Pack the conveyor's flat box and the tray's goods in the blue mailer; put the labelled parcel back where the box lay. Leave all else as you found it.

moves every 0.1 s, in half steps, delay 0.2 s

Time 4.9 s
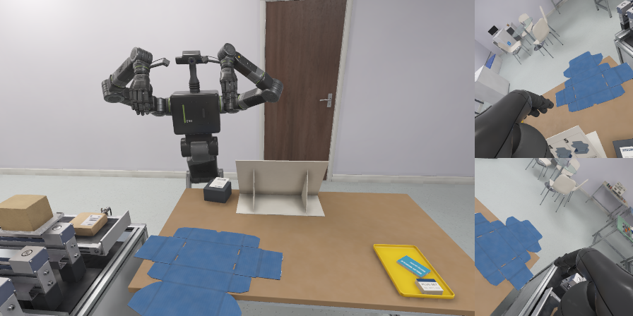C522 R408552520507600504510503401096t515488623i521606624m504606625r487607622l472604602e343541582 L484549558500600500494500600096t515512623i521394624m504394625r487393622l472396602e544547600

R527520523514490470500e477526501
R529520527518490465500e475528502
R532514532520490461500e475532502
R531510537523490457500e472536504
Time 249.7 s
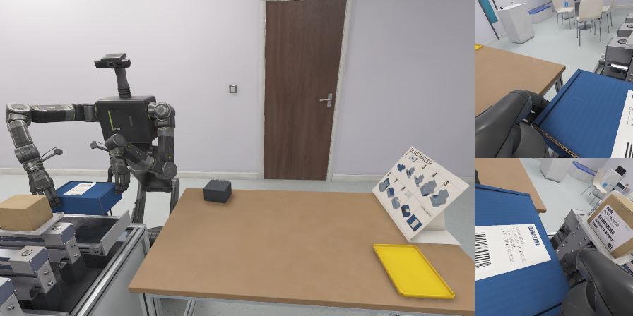C522 R305639490511599508562500422065t511504624i520586625m504583625r488581622l473582610e239562560 L355639513472591469427500568065t514489624i519405625m503413625r487417622l473415609e398648579

hold
Rt508510500 Li502508501
Rt509513500i501497500m500499500 Lt501499500
hold
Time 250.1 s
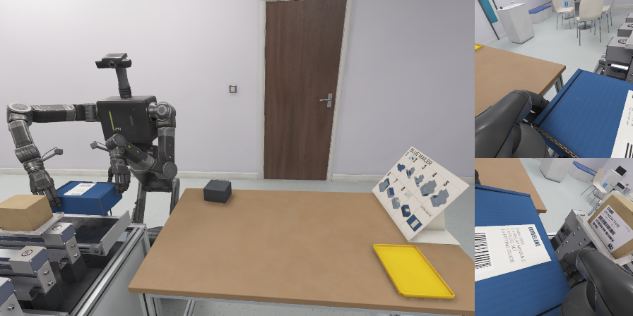C522 R305639490511599509562500422067t511503624i519586625m504584625r488581622l473582610e239562560 L354639512472591469427500568065t514489624i519405625m503413625r487417622l473415609e397648579

Rt509511501 L497496502
R511500488t508508501i500498500m500501500 L494502487
R515510457500498500500t507506501 L490514459
R516524440i501499500 L488526444499502503500
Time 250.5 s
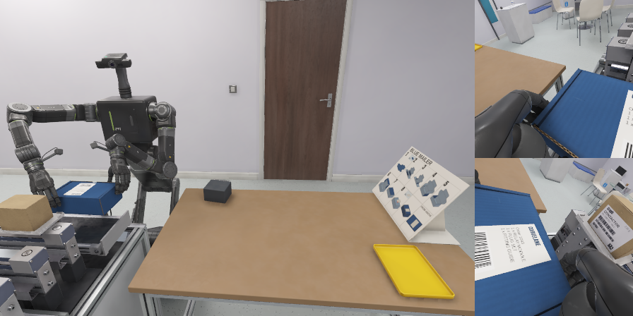C522 R305639489511599508562500422066t511504624i520586625m504583625r488581622l473582610e239563560 L354639512472591469427500568065t514489624i519405625m503413625r487417622l473415609e397648579

R515536445501498497500t508509501i501498500 L487536446
R513542465501498497500t510514501i501497501m500499500 L489542464t500498500i503509501
R514546484t511516501 L490546485
R513546499t511517501i501496500m500498500e522530490 L492546498e512510519
